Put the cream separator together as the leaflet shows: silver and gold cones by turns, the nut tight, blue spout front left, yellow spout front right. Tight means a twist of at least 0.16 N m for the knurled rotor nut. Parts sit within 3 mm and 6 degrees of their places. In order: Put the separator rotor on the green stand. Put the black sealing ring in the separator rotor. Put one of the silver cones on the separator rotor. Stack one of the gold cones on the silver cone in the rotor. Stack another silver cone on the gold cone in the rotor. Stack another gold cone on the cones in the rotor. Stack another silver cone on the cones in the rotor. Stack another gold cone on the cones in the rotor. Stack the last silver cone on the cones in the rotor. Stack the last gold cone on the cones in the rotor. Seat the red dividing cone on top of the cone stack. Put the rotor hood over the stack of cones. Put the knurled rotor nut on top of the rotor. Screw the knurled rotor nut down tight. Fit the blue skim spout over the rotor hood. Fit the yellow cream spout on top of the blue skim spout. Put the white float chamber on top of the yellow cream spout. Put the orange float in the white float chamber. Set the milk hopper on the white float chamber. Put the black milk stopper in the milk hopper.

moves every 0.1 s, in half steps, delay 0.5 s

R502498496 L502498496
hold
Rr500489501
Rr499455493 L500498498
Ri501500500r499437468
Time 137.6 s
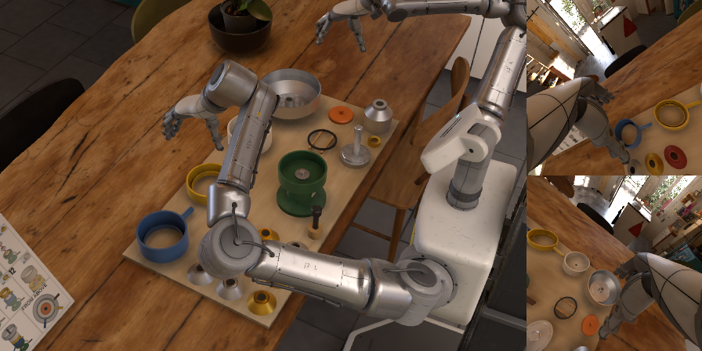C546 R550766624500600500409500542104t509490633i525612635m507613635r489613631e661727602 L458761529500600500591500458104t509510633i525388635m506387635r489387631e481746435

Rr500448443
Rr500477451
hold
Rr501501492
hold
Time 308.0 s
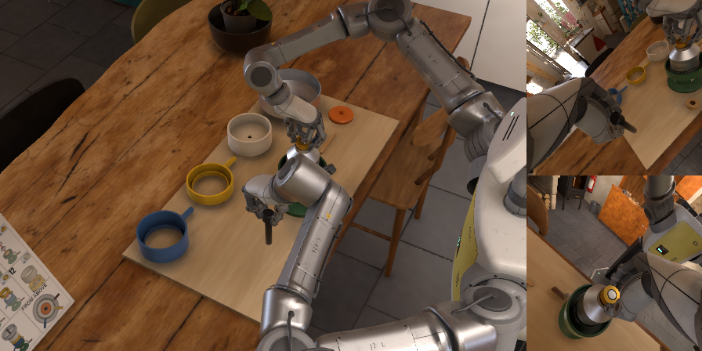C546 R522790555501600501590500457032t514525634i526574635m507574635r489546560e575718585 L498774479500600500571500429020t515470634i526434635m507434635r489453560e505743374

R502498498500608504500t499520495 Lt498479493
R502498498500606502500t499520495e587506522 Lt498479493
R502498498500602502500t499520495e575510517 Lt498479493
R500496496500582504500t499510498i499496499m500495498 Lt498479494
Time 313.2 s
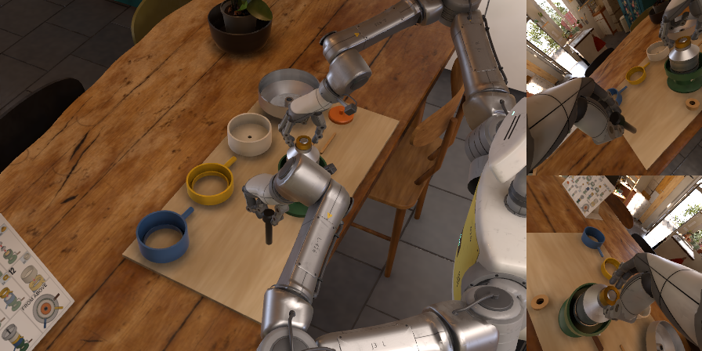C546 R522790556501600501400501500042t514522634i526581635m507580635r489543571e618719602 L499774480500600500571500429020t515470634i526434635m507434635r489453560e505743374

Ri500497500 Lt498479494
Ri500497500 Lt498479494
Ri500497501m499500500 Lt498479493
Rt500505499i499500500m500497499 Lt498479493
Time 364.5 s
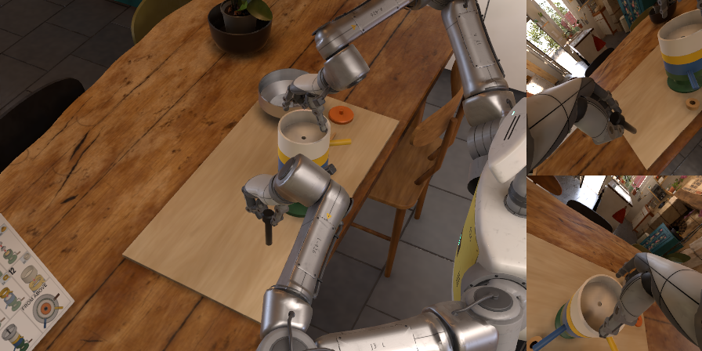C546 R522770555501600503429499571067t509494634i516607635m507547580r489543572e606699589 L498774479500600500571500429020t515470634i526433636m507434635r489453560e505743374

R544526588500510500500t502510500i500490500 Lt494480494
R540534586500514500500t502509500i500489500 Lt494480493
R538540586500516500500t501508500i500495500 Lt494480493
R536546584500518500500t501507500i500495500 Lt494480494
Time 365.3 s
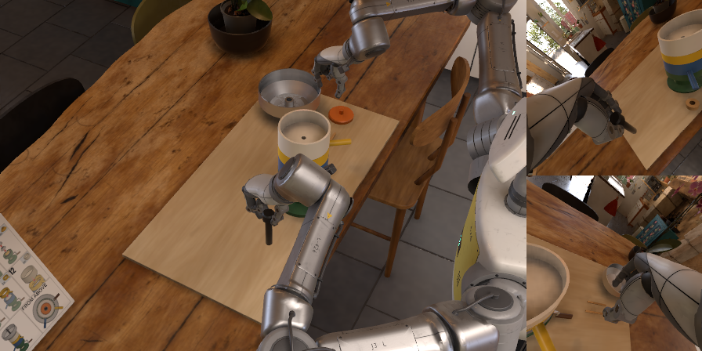C546 R540776591501600502434499575027t514520634i516579635m507547580r489543572e639721602 L498774479500600500571500429020t515470634i526433636m507434635r489453560e505743374

R532556580500518500500t500500501i499505501r500500501 Lt494479494i498510497
R531564573500518500500 Lt494479494
R527572567502516502500 Lt494479493
R521580557502514502500 Lt494479493
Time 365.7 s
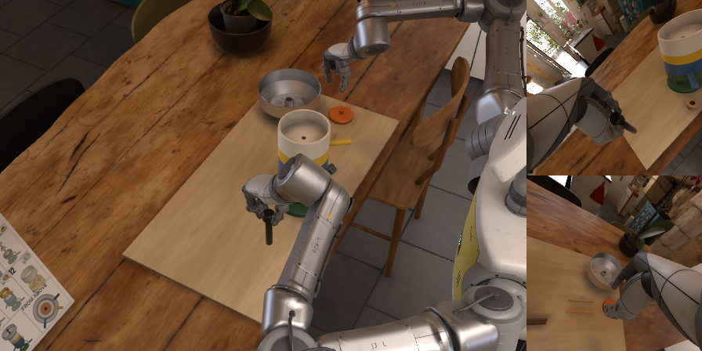C546 R547787610501600502444499583019t514525634i517572635m507547579r489544571e647727603 L498774479500600500571500429020t515470634i526434635m507434635r489453560e505743374

R518586547500510502500 Lt494479493
R514592537502508502500 Lt494480494
R513592529502506502500 Lt494480494
R509580518500506502500 Lt494480494
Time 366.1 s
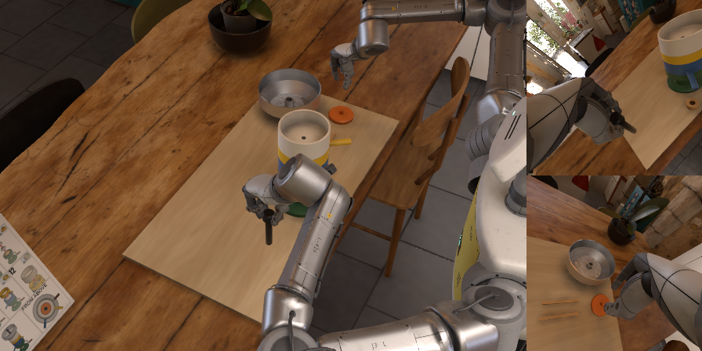C546 R553800627501600500455501590017t515527634i516573635m507547580r489544571e650730603 L499774479500600500571500429020t515470634i526434636m507434635r489453560e505743374

R506558508e459512510 Lt494480493
R502532502502502500500e476510507 Lt494480493
Lt494480493
R500498498 Lt494480494
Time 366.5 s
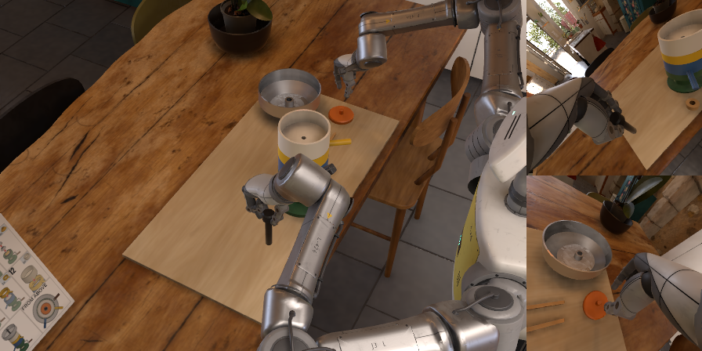C546 R557819639501600500463500593017t515528635i516573635m507547581r489544571e645730604 L499774479500600500571500429020t515470634i526433636m507434635r489453560e505743374

Lt494480494
Lt494480494i498511496
Lt494480494
R500498496 Lt494479494
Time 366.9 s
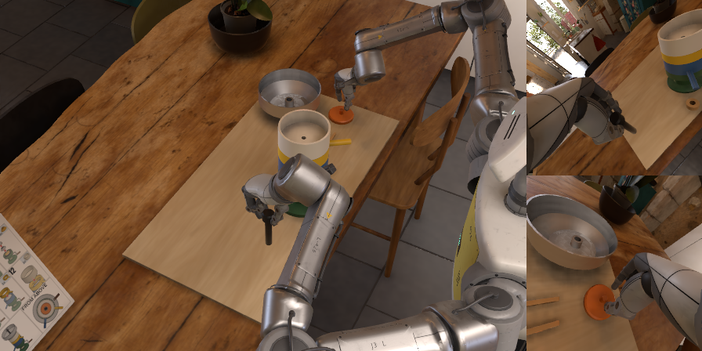C546 R558833642501600500466500594017t515528635i516573635m507547581r489544571e638732606 L498774480500600500571500429020t515470634i526433636m507434635r489453560e505743374

R500508496 Lt494479494
R498520496 Lt495479494i498510497
R500526496 Lt495479493
R500522496t501503500i500499500 Lt495479493
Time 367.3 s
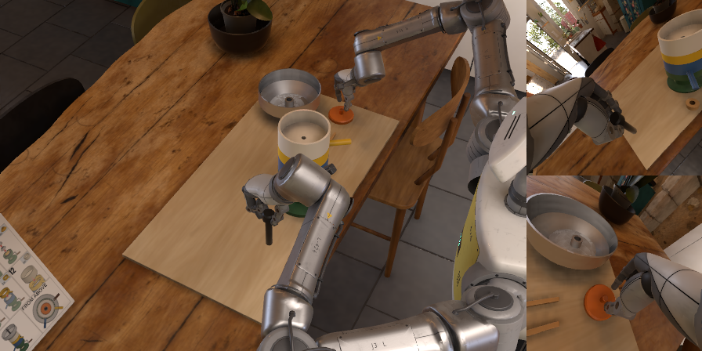C546 R558833642500600500466500594017t515528635i516573635m507547581r489544571e638732606 L498774479500600500571500429020t515470634i526434635m507434635r489453560e505743374

R502514498t501506500i500495500 Lt495479493
R502506498500500502500t501506500i500495500 Lt494480494
Rt501506500i500495500 Lt494480494
R500498496t501505500i500494500 Lt495480494
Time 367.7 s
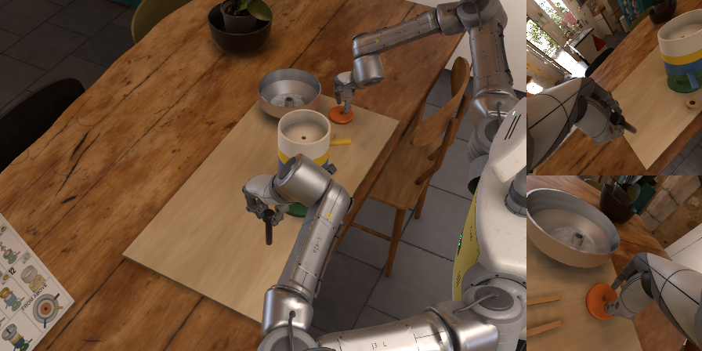C546 R558836642501600500466500594017t515528635i516573635m507547581r489544571e636732606 L499774479500600500571500429020t515470634i526434635m507434635r489453560e505743374

Rt501505500i501494500 Lt495480494
R500498498t501505500i501494500 Lt495480494
Rt500502499i500498499 Lt495480493
Rt501506498i501494498m500500499r500500499 Lt495479493
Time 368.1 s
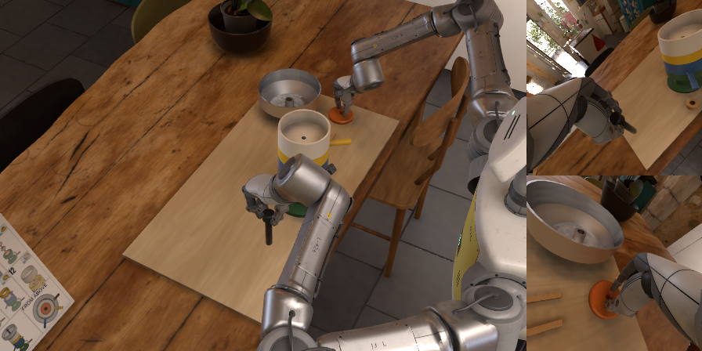C546 R558839642500600500466500594009t516533635i517569636m507547580r489544571e633733606 L498774479500600500571500429020t515470634i526434636m507434635r489453560e505743374

Rt501510496i501490496m500500496r500500497 Lt495480494
Rt501512496i502488496 Lt495480494i498511496
Rt501511496m500500497r500500497 Lt495480494
Rt501511497m500500497r500500497 Lt495480494
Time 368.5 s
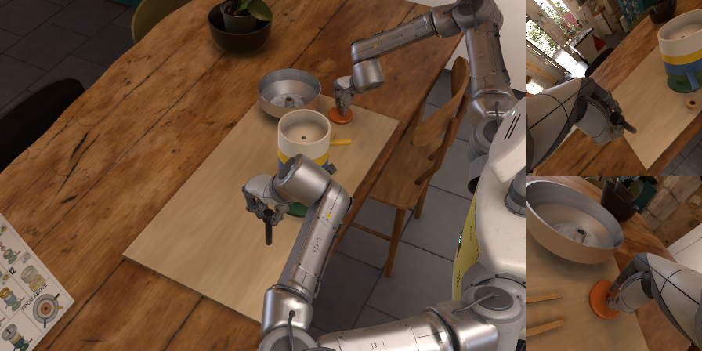C546 R558839642500600500466500594002t516537635i517564636m507547580r489544571e633733606 L498774479500600500571500429020t515470634i526434636m507434635r489453560e505743374

Rt501511497m500500497r500500497 Lt495479493
R502488498t501511497m500500497r500500497 Lt495479493
R502474498t501512497m500500497r500501497 Lt495479494
R500446498t501511497m500500497r500501497 Lt495479494
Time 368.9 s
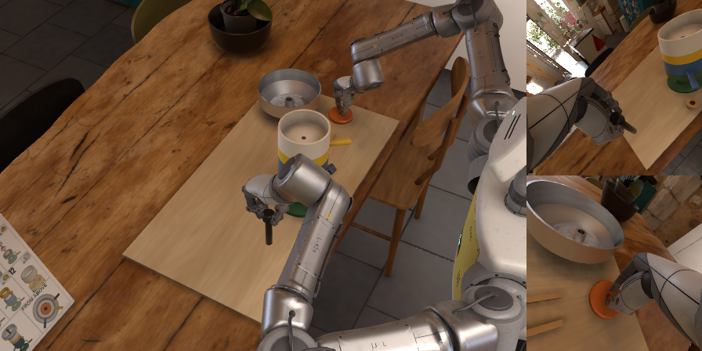C546 R558839642500600500466500594001t517538634i517563635m507547577r489544569e633733606 L498774479500600500571500429020t515470634i527434635m507434635r489453560e505743374

R502418498500498500500t501511496m500500497r500501497 Lt495479494
R502398496500496500500 Lt495479493
R502390496t501511496m500500497r500501498 Lt495479493
R500388498498496500500 Lt495479493
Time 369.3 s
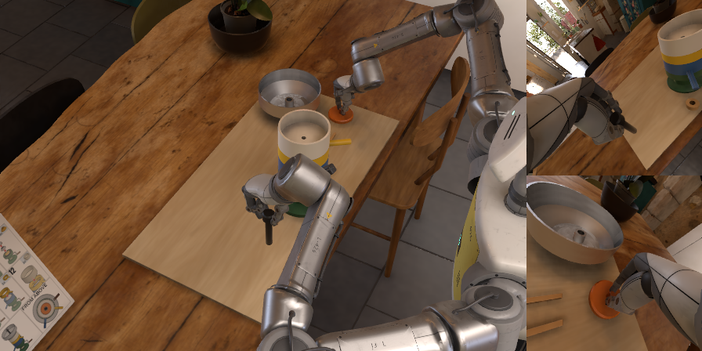C546 R558838642500600500466500594001t516538634i517563635m507548574r489544565e634733606 L498774480500600500571500429020t515470634i527434635m507434635r489453560e505743374

R500386498 Lt495479493
R500386498500498498500 Lt495479493
R500386498500496498500 Lt495480494
R500386498 Lt495480494
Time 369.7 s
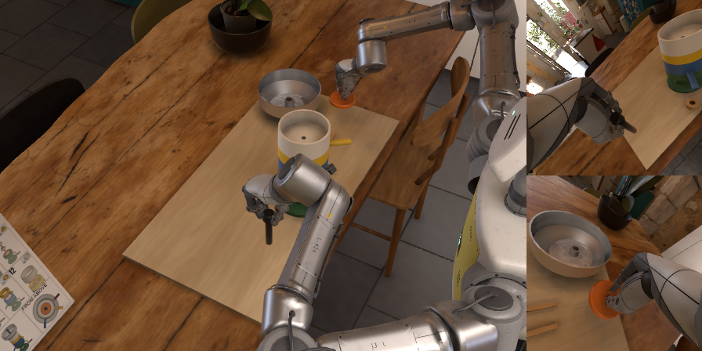C546 R558821642500600500464499593001t517538634i517563635m507548570r489545561e643731604 L499774479500600500571500429020t515470634i527434635m507434635r489453560e505743374

R500384498500498500500 Lt495479494
R497388488500496500500 Lt495479493
R491394474 Lt495479493
R478414447500496498500 Lt495479493
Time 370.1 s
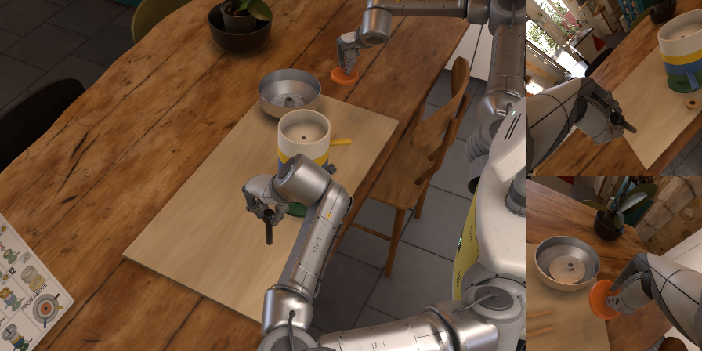C546 R558797642500600500462500593001t517538634i517563635m507548568r489546560e652730602 L498774479500600500571500429020t515470634i527434635m507434635r489453560e505743374

R466438420500494498500 Lt495479493
R458466404500492500500 Lt495479494
R457486396500494500500 Lt495479494
R455496394500494500500 Lt495479494
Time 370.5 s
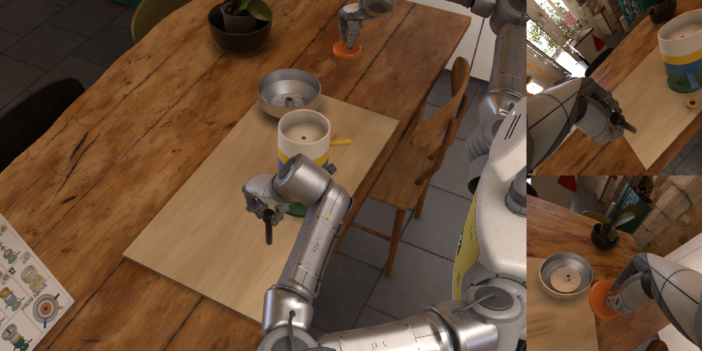C546 R557773641499600500460500592001t517538634i517563635m507548568r489546560e654729601 L499774479500600500571500429020t515470634i527434635m507434635r489453560e505743374

R455498394500494500500e446472502 Lt496479493
R455498394500494498500e440470501 Lt496479493
R455494388500494500500e432464497 Lt496479493
R455500390498494500500 Lt496479493
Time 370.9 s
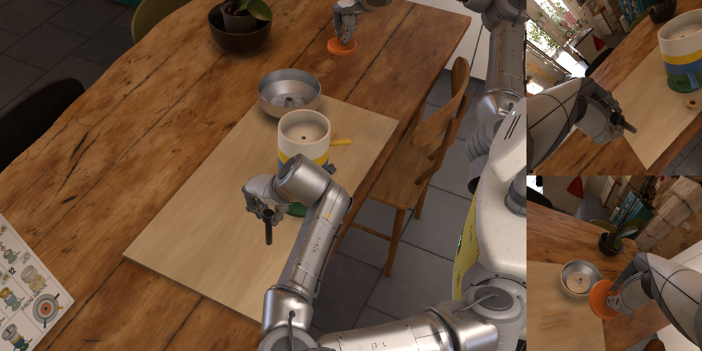C546 R550762624499600500456500590001t517538634i517563635m507548568r489546560e649727602 L498774479500600500571500429020t515470634i527434635m507434635r489453560e505743374

R457498394498494500500 Lt496479493
R459500396498492498500 Lt496479494
R459498396 Lt496479494
R457498394498494500500 Lt496479494
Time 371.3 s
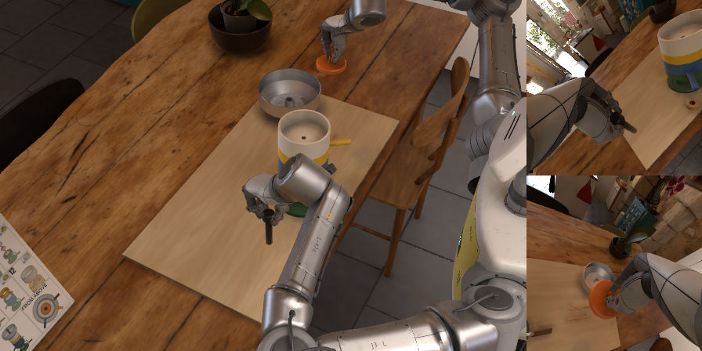C546 R541762602500600501452499588001t517538634i517563635m507548568r489546560e640722602 L499774480500600500571500429020t515470634i527434635m507434635r489453560e505743374

R457498394500492502500e411464470 Lt496479493
R464520408500494500500 Lt496479493
R473546427500494500500 Lt496479493
R484560459 Lt496479493
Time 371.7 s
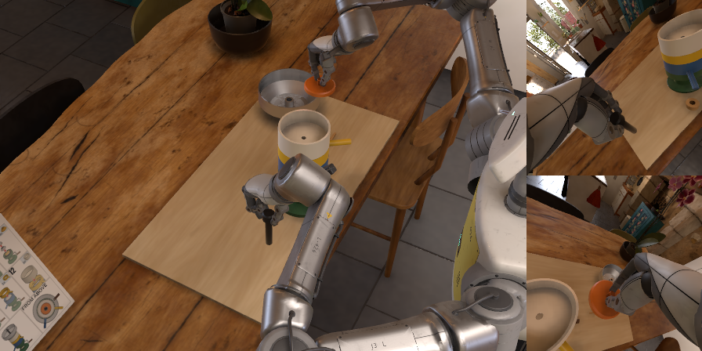C546 R532762580500600500448500585001t517538634i517563635m507548568r489546560e624715600 L498774479500600500571500429020t515470634i527434635m507434635r489453560e505743374

R495558486498496502500 Lt496479493
R502540498 Lt496479494
R504516498 Lt496479494
R504502498500500500500 Lt496479494
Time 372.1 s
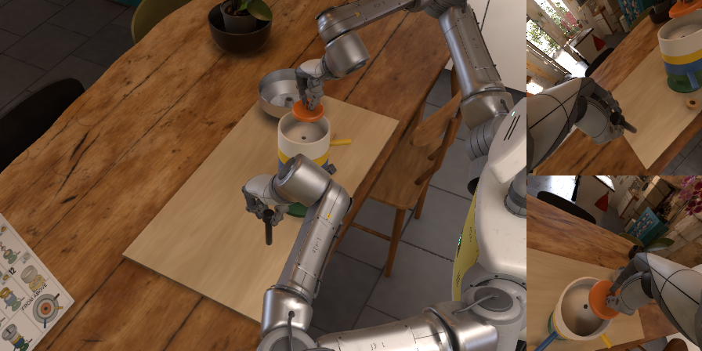C546 R524765559500600501445500583001t517538634i517563635m507548568r489546560e606708594 L498774479500600500571500429020t515470634i527434635m507434635r489453560e505743374

Lt496479493
Lt496479493
Lt496479493
Lt496479493
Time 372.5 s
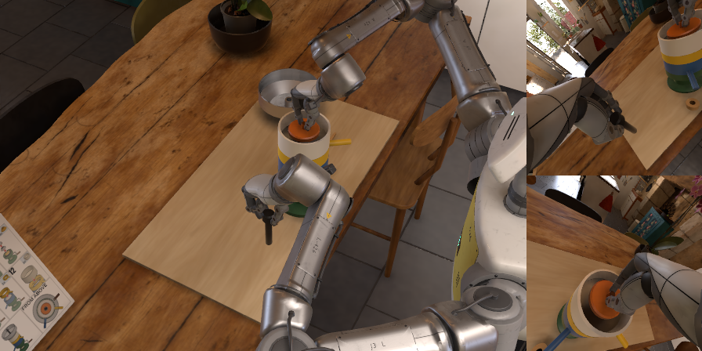C546 R522776556500600500443500582001t517538634i517563635m507548568r489546560e600711594 L498774480500600500571500429020t515470634i527434635m507434635r489453560e505743374

R502508498502500500500 Lt496479493
R502520498 Lt496479494
R502522498502500500500 Lt496479494
R502518498502500500500t502509497i501491497m500501499r500501500 Lt496479494
R502510498t501504499i501496499m500501500 Lt496479493
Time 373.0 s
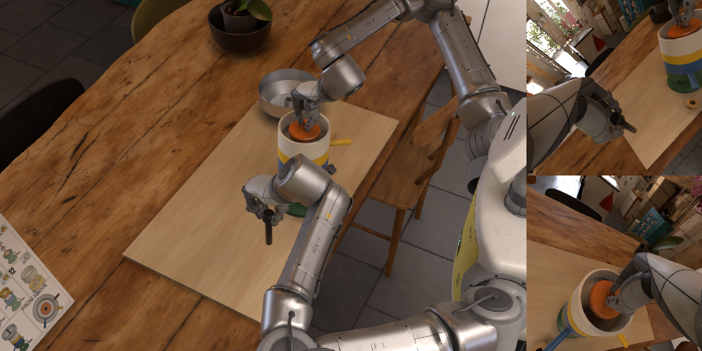C546 R522776556500600500443500582001t517538634i517563635m507548568r489546560e599711594 L498774479500600500571500429020t515470634i527434635m507434635r489453560e505743374

R502504498t500499500i500501500m500499500r500499500 Lt496479493
Rm500499501r500499500 Lt496479493
Ri500501500 Lt496479493
Rt500499500 Lt496479493
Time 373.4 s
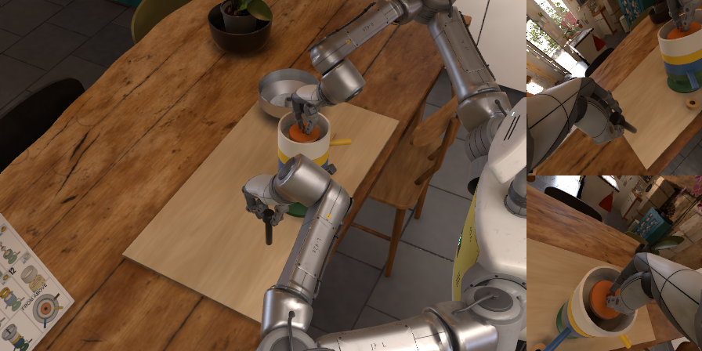C546 R522780556500600501443499582001t517538634i517563635m507548568r489546560e598712594 L498774479500600500571500429020t515470634i527434635m507434635r489453560e505743374

R502496498t500498500i500502500 Lt497479494
R502490498t499497500i499503500 Lt497479494i497511496
R502482498r500500501 Lt497479494
R502468498m500501504r500499505e504486494 Lt497479493
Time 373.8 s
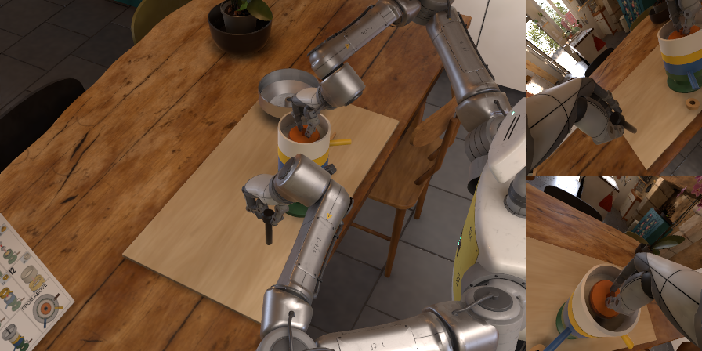C546 R523781556500600502443499582004t516536634i517565636m507548569r489545560e598712594 L498774479500600500571500429020t515470634i527434635m507434635r489453560e505743374

R502458498t500499500m500499504r500498507 Lt497479493
R502456498m500499508r500498507 Lt497479493
R500460498r500499506 Lt497479493
R500472498m499500505 Lt497479494
R502486498 Lt497479494
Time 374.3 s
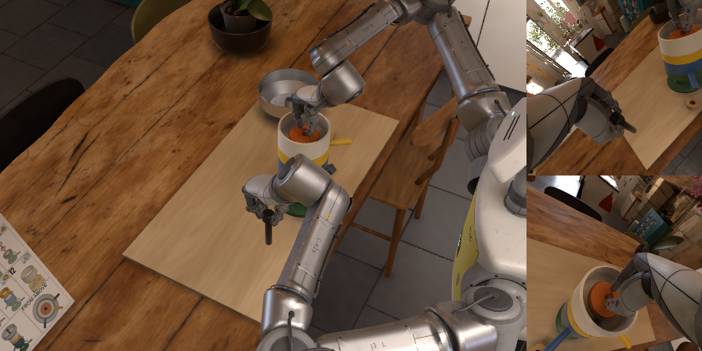C546 R523779556500600501443499582008t516533634i517568636m507548569r489545561e598712594 L498774479500600500571500429020t515470634i526434635m507434635r489453560e505743374

Rm500500502 Lt497479494
Rm500501502 Lt497479493
Lt497479493
Lt497479493
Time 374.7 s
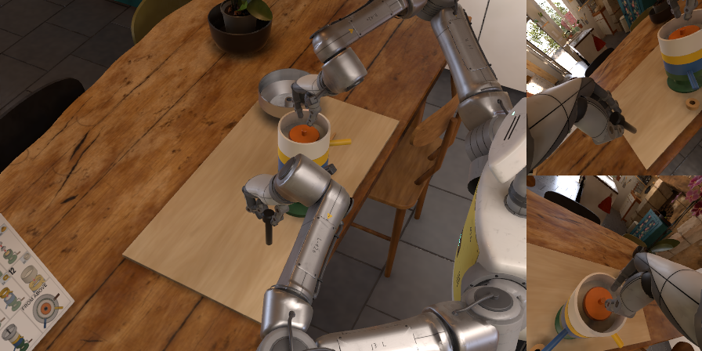C546 R522771556500600501443499582008t516533634i517569636m507546577r489543570e600709593 L499774479500600500571500429020t515470634i526434635m507434635r489453560e505743374

Lt497479493
Rt499497501i500505501m500500503 Lt497479493
Rt497485503i501517503m499500517 Lt497479494
Rt495471502i504530502m498518541r500500501 Lt496479494
Rt494464498i507534498m499550549 Lt496479494
Rt496472496i506526496m501562533 Lt497479493
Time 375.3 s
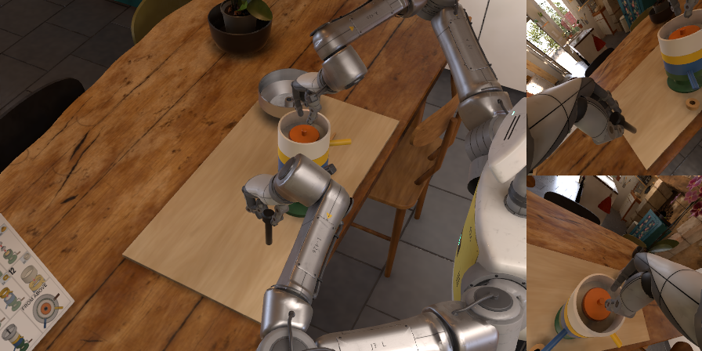C546 R523770556500600502443499582009t516533634i517569636m507547580r489543571e601708593 L498774479500600500571500429020t515470634i526434635m507434635r489453560e505743374

Ri505514497m502541511 Lt497479493
Rm501521501 Lt497479493
Lt496479493
R502498500t500502500i501499500m500498500 Lt496479493
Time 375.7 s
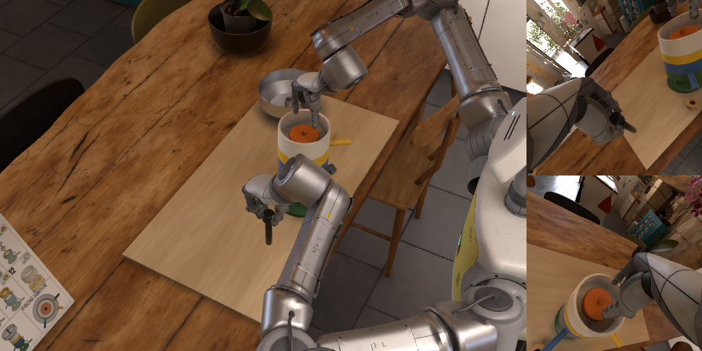C546 R523770556500600502443499582047t512511637i519593639m505555613r489543571e601708593 L498774479500600500571500429020t515470634i526434635m507434635r489453560e505743374

R501498520t501505501i500495501m500491500 Lt496479493
R500498546t501508501i500492501m500489500 Lt496479494
R501498574t502509500i500491500m500490500 Lt496479494
R502498594t502510500i500490500m500490500 Lt496479493
